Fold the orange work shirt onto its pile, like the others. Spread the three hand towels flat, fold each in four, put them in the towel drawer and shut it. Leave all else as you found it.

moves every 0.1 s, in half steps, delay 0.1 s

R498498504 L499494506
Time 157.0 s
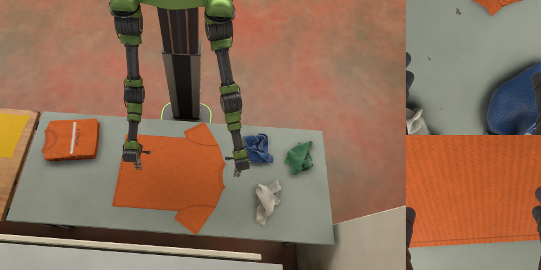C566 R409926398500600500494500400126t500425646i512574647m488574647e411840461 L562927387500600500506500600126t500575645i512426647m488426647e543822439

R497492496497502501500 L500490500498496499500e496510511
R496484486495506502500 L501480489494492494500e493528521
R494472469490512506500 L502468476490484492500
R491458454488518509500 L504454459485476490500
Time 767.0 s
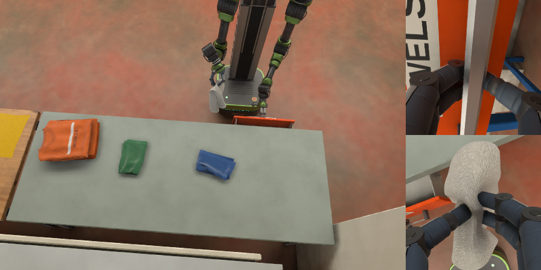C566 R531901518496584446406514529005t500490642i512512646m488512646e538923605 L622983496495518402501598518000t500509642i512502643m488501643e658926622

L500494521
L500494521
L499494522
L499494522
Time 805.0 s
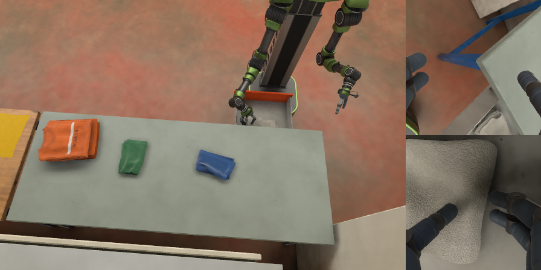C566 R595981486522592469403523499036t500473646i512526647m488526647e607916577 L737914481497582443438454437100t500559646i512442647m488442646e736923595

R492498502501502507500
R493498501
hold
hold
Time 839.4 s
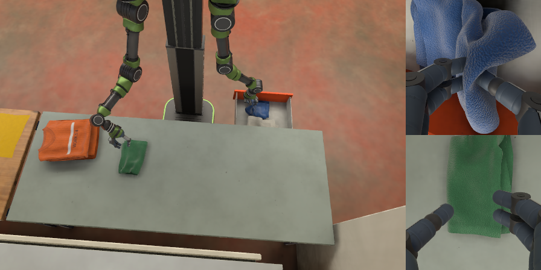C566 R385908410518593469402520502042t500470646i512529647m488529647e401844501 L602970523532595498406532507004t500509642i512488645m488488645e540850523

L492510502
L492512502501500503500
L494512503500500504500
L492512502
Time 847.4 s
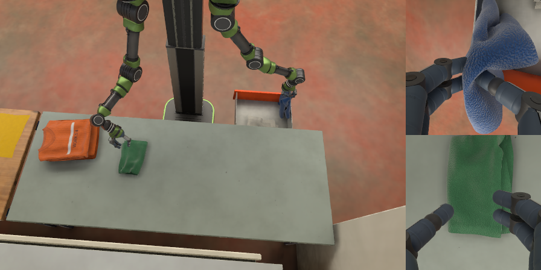C566 R386908410518593469402520502042t500470646i512529647m488529647e401844501 L662933517534594497406534507004t500509643i512488645m488488645e582834520

L453524506499500497500
L449516506500500496500
L446512507
L448512508500500496500
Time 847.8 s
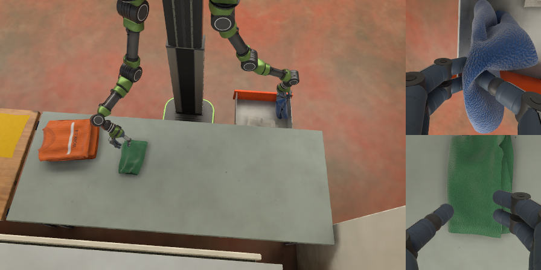C566 R385908410518593469402520502042t500470646i512529647m488529647e401844501 L653937517536593498407536507004t500509642i512488645m488488645e572841521

L451516507
L451518507499500497500
L451522507
L453524506
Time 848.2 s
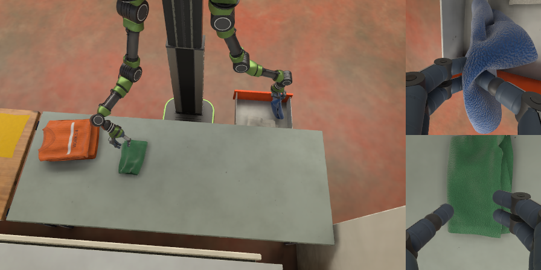C566 R385908410518593469402520502042t500470646i512529647m488529647e401844501 L644940518537593497408537507004t500509642i512488645m488488645e562845521

L453524506499500497500
L453524506
L453526506
L453526506
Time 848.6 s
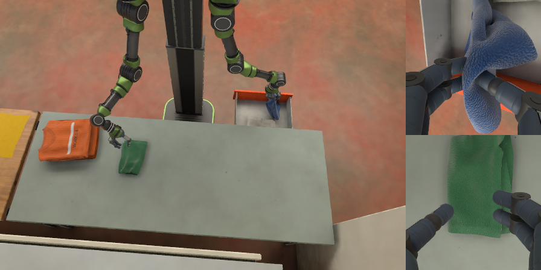C566 R385908410518593469402520502042t500470646i512529647m488529647e401844501 L636945519538592497408538507004t500509642i512488645m488488645e554848522

L456526506
L456528506
L459530505
L459532505
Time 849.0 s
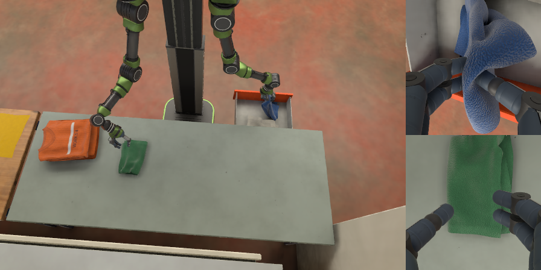C566 R385908410518593469402520502042t500470646i512529647m488529647e401844501 L628950520538592497408538507004t500509642i512488645m488488645e548849522

L460534506
L460536506
L461536504
L463536505
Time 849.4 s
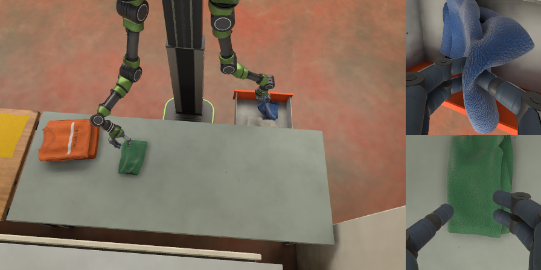C566 R385908410518593469402520502042t500470646i512529647m488529647e401844501 L621956521538592497408539507004t500509642i512488645m488488645e545850522

L463536505501500503500
L463536505
L463536505
L464538503501500503500
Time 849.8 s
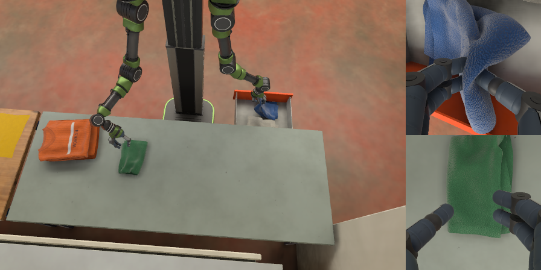C566 R385908410518593469402520502042t500470646i512529647m488529647e401844501 L615963521537593497408537507004t500509642i512488645m488488645e544850522

L466540504500500504500
L470540504501500507500
L470542504500500509500
L473542503500500509500
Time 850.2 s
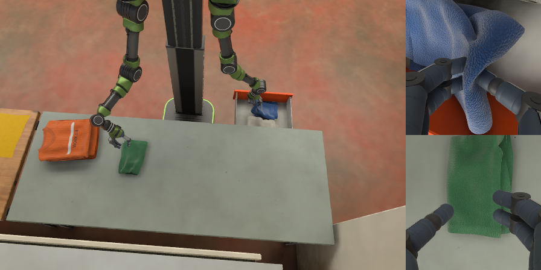C566 R385908410518593469402520502042t500470646i512529647m488529647e401844501 L609970522534594498406534507004t500509643i512488645m488488645e548849522

L470542504500500509500
L470538504500500509500
L471530503501500507500
L476520503501500507500
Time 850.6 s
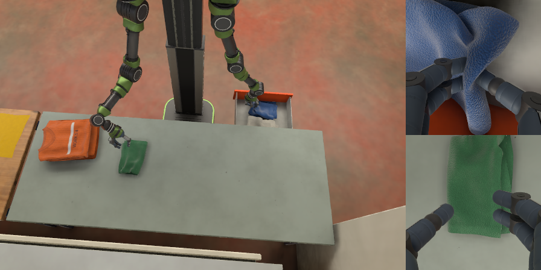C566 R385908410518593469402520502042t500470646i512529647m488529647e401844501 L604978522529596498405529507004t500510643i512488645m488488645e558846522

L486512501
hold
L497500501
hold
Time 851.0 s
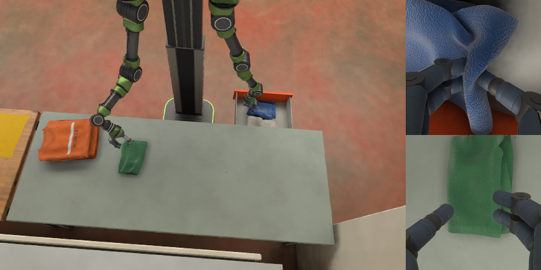C566 R385908410518593469402520502042t500470646i512529647m488529647e401844501 L602979522528596498404528507004t500510643i512489645m488489645e565844522

hold
hold
hold
hold
hold
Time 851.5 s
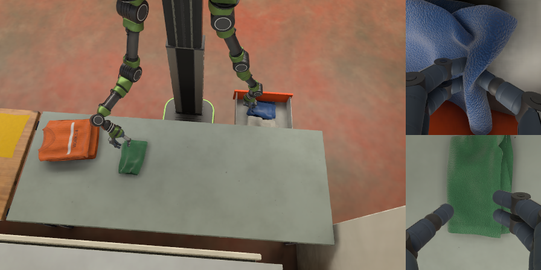C566 R385908410518593469402520502042t500470646i512529647m488529647e401844501 L602979522527596498404527507004t500510643i512489645m488489645e564844522

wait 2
L496500503
L492500502
L487502502
L485502503501500503500
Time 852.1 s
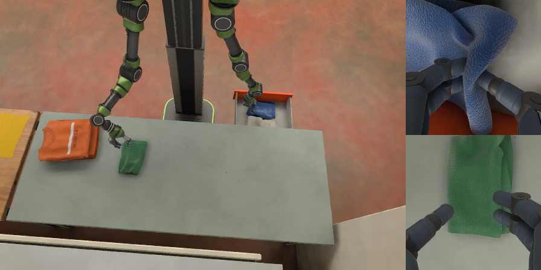C566 R385908410518593469402520502042t500470646i512529647m488529647e401844501 L601979522527596498404528507004t500510643i512489645m488489645e561845522

L485502503
Lt500486493i500513495m500512495
L495500502499500502500t500498499i500503499m500502499
L496498503t500508502i500495501m500495501
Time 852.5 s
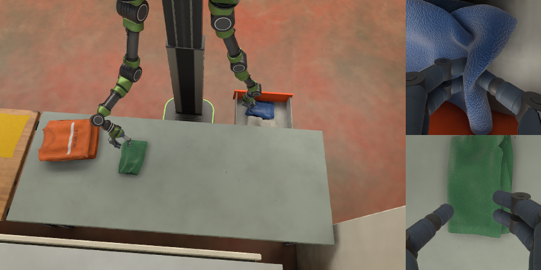C566 R385908410518593469402520502042t500470646i512529647m488529647e401844501 L599980522526597498404526507005t500510643i512488645m488488645e560846522

L495498502499500502500t500509502i500493501m500494501
L492498502t500511503i500491501m500491501
L490498501501500503500t500509502
L490500501
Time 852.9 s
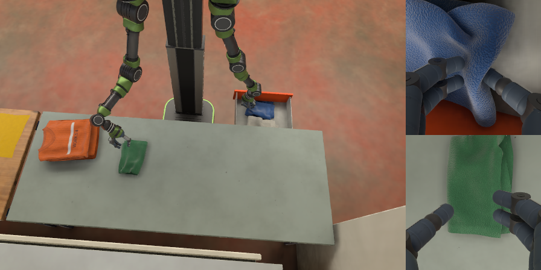C566 R385908410518593469402520502042t500470646i512529647m488529647e401844501 L597980523525597498403525507025t500522646i512480647m488480647e558846523

L493500501t500503500i500497500m500497500
L492500502499500502500i500498500m500498500
L492498502t500502499i500497500m500497500
L492498502499500502500
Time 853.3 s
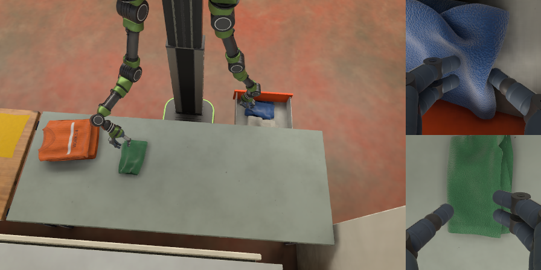C566 R385908410518593469402520502042t500470646i512529647m488529647e401844501 L596980523524597498403524507031t500525646i512477647m488477647e556847523

L490498501501500503500t500502500i500497500m500497500
L490500501t500503500i500497500m500497500
L492500502
L494500503
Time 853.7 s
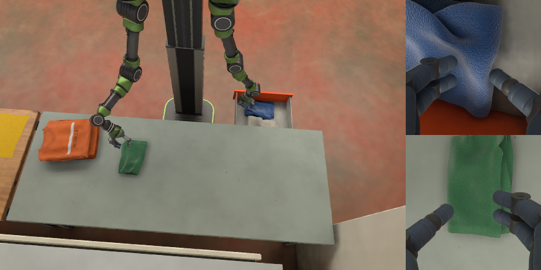C566 R385908410518593469402520502042t500470646i512529647m488529647e401844501 L594980523523597499403523507037t500528645i512474647m488474647e555847522

hold
L499498502
hold
hold
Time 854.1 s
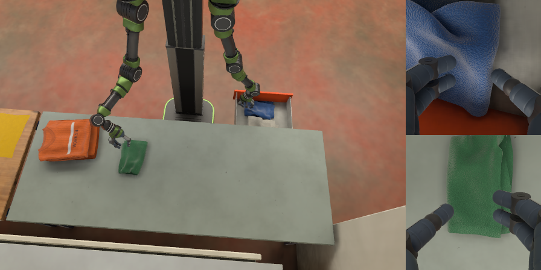C566 R385908410518593469402520502042t500470646i512529647m488529647e401844501 L594979523523597499403523507038t500528645i512473647m488473647e554848523

hold
L500484500
L500466500i500499500m500499500
L501440498
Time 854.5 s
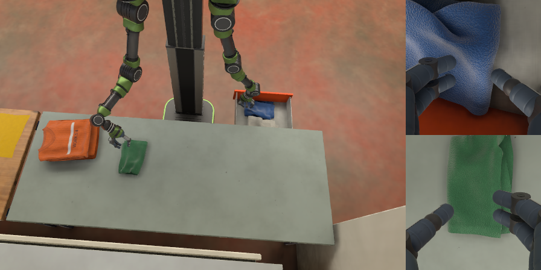C566 R385908410518593469402520502042t500470646i512529647m488529647e401844501 L594977523523597499403523507038t500528645i512473647m488473647e548849522

L503420495t500501500i500498500m500498500
L504408489498500499500
L507406483496500498500t500503500i500498500m500498500
L511408476495500497500t500502500
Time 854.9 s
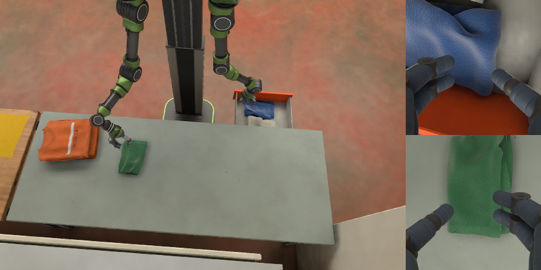C566 R385908410518593469402520502042t500470646i512529647m488529647e401844501 L595962521523597498403523507041t500529645i512471647m488471647e531851522

L514410471495500497500t500503500i500498500m500498500
L513412468495500497500m500498500
L514414466493500496500t500503500i500497500m500497500
L515414465493500496500t500502500
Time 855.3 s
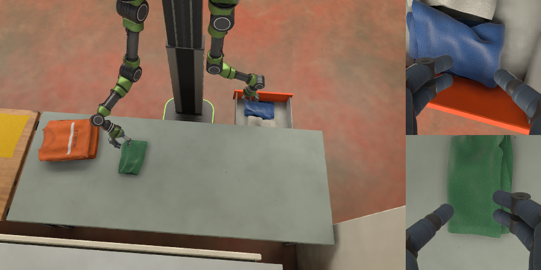C566 R385908410518593469402520502042t500470646i512529647m488529647e401844501 L597946515525597495403525506046t500532645i512469647m488469647e523851523

L514414462493500496500t500502500i500497500m500498500
L514418458493500496500
L512422452491500495500t500502500m500498500
L512426445490500497500
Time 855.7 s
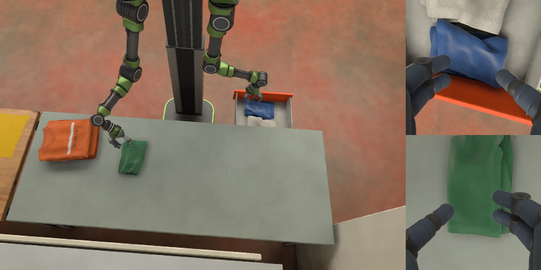C566 R385908410518593469402520502042t500470646i512529647m488529647e401844501 L599931507527596491404528505050t500534645i512467647m488467647e519850524

L510432440489500496500i500499500m500498500
L510436435489500496500
L509438434487498495500t500501500i500498500m500498500
L510438432487498495500m500499500
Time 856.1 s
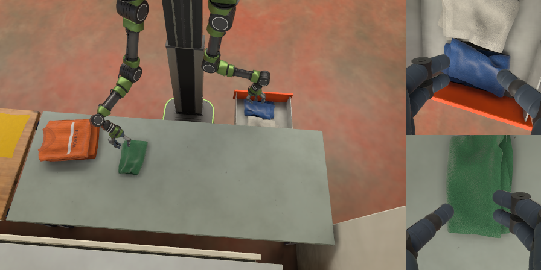C566 R385908410518593469402520502042t500470646i512529647m488529647e401844501 L601919496530594485405531503052t500535645i512466647m488466647e519850525

L508440436487500495500t500502500m500499500
L507448445489500496500t500501500
L505460457492500498500
L504476477
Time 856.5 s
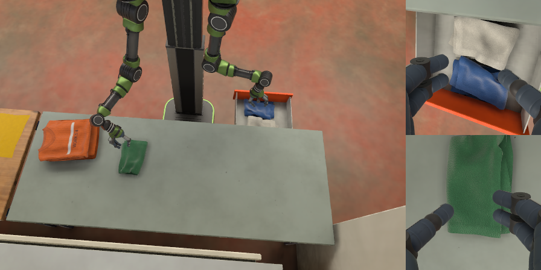C566 R385908410518593469402520502042t500470646i512529647m488529647e401844501 L602910485532592479406533500054t500536645i512465647m488465647e520850526

L503488490
L503496499498500499500
hold
hold
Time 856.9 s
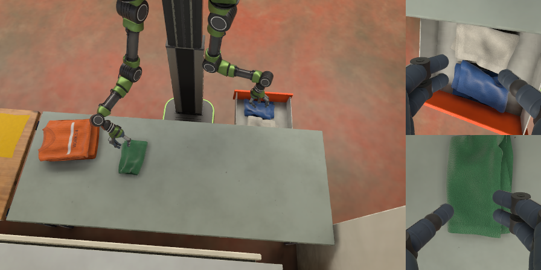C566 R385908410518593469402520502042t500470646i512529647m488529647e401844501 L603908483533592478406534500054t500536645i512465647m488465647e520850526

R512498500502500501500 L481500492499500502500
R524498497503500504500i500501500m500501500 L461498479497502505500
R541496495506502506500 L434498462498502508500
R552494492508502507500t500499500 L414496449497504510500
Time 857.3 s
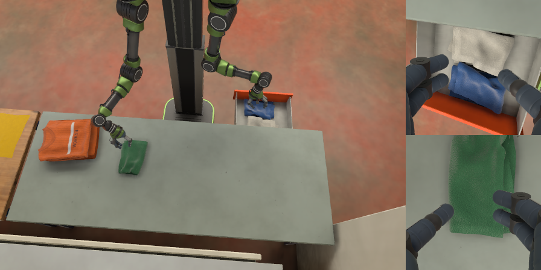C566 R389908410516594470402518502043t500470646i512530647m488530647e403844502 L597908480530593477405531500054t500536645i512465647m488465647e518850527

R559494491508502507500i500501500m500501500 L402496442496504511500
R560494490508502507500t500498500i500501500m500501500 L398494440495504513500
R562494491508502507500 L398494440495504513500
R562494491508502507500i500502500m500502500 L398494440495504513500
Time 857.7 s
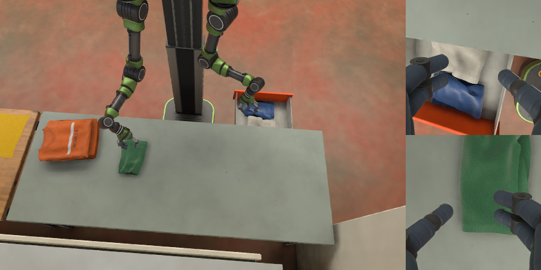C566 R399907408512596475401514505045t500468646i512530647m488530647e407845502 L579907469524594475403525502054t500536645i512465647m488465647e514849534

R564494492510502508500t500499500 L398496440495504513500
R564494492510502508500t500499500 L397496439495504513500
R562494491507502508500 L397494439495504513500
R562494491508502507500t500498500i500501500m500501500 L397494439495504513500
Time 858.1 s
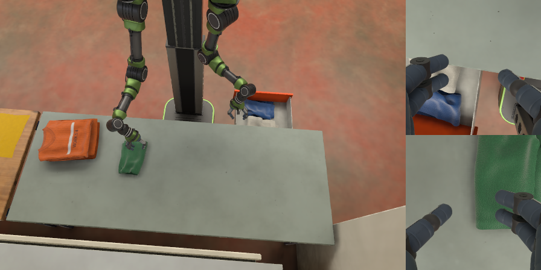C566 R411907406507598481401508507048t500467646i512532647m488532647e411845501 L560906458516595473402518503054t500536645i512465647m488465647e515848540

R562494491508502507500 L396494443495504513500
R562494491508502507500i500501500m500501500 L394496449495504513500
R561496492508502507500i500501500m500501500 L388496459495504513500
R558494493505500507500i500501500m500501500 L384496471498504512500
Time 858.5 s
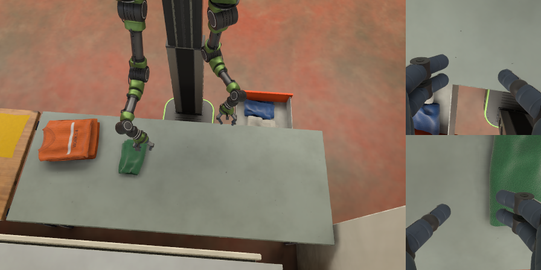C566 R421906404502599486400503508050t500466645i512533647m488532647e415845499 L541906448509595471401511505054t500536645i512465647m488465647e520848543

R557494495505500507500i500501500m500501500 L383494481498502512500
R556494494503500506500t500499500i500501500m500501500 L380494489500502512500
R555494496504500505500 L379496491500504512500
R555494496504500505500i500501500m500501500 L379496491499504511500
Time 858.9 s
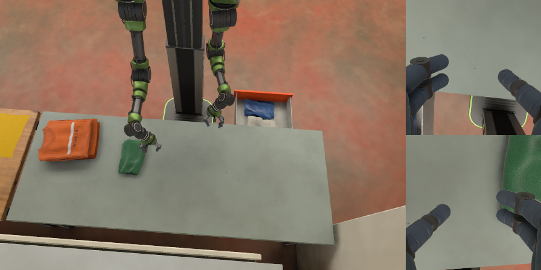C566 R432905403498599489400499508051t500465645i512533647m488533647e418844497 L520905445503596471400505507054t500536645i512465647m488465647e527848546

R555496496506500506500 L379496491499504511500
R555496496505502507500t500499500i500501500m500501500 L379496493499502511500
R556494494503502506500 L379494493500502512500
R555494496504500505500 L379494493500504512500
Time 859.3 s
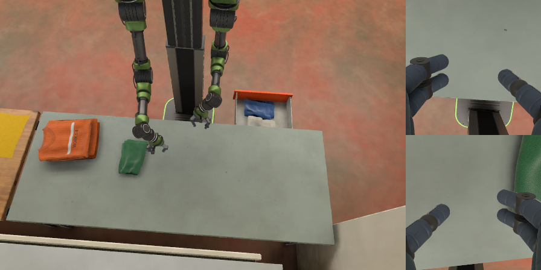C566 R441905401494599492401494509052t500465645i512534647m488534647e422843494 L498905444497596471400499508054t500536645i512465647m488465647e533848543

R555494496504500505500 L379494491500504512500
R553494495504500505500t500499500i500501500m500501500 L379496491500504512500
R555494496505500507500 L379494491500502512500
R552494497 L383494493499502511500
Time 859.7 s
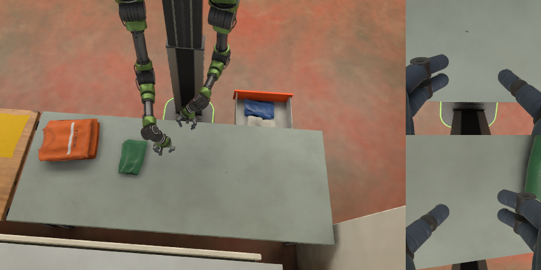C566 R451904400490599495401491509053t500464645i512534647m488534647e426841490 L477904442490596472401493510054t500536645i512465647m488465647e535850535

R545494497504500505500m500501500 L399496493500502509500
R535496499 L423496495500502509500
R521496500501500503500 L454496497
hold
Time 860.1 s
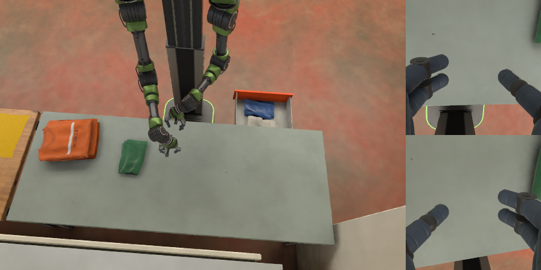C566 R458903399488599497401488508054t500464645i512535647m488535647e429839487 L462903441486595472401489511054t500536645i512465647m488465647e533851528

hold
hold
hold
hold
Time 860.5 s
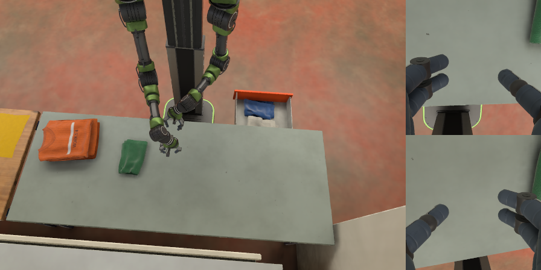C566 R458903400487599497401488509054t500464645i512535647m488535647e429839487 L461903441485595472401488511054t500536645i512465647m488465647e532851528

L499500502
B501497500
B504488500
B509475501
B514463502
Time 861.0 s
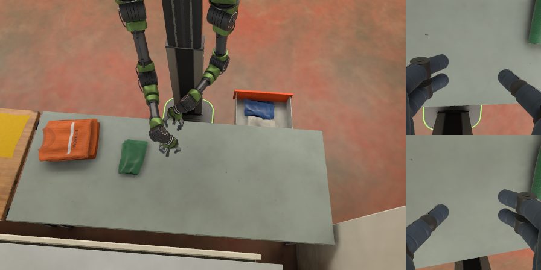C566 R456903399487599497401487508054t500464645i512535647m488535647e424839486 L459903440485595472401487511054t500536645i512465647m488465647e527851526

B517454501
R488502498 B519447501
B521443502
B521443502
